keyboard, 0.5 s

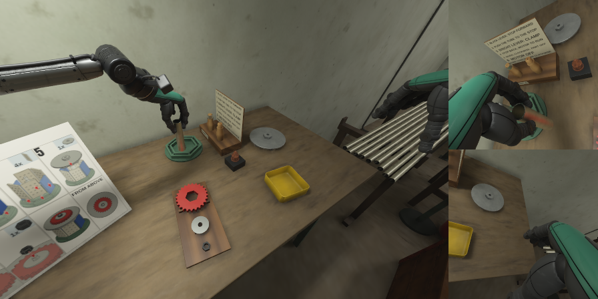R 355 189 285, 0 100 0, 0 0 100, 96, tips 15 -12 123, 21 106 124, 4 106 125, -13 107 122, -28 104 102. L -143 283 433, 0 100 0, -50 0 -87, 17, tips 16 -30 125, 24 -62 125, 6 -63 125, -10 -43 56, -22 -41 51. Base. Head 0 36. Camera 495, 0 66 76, 100 0 0

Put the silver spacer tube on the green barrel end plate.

L> a24 r47 w97 q4 x15
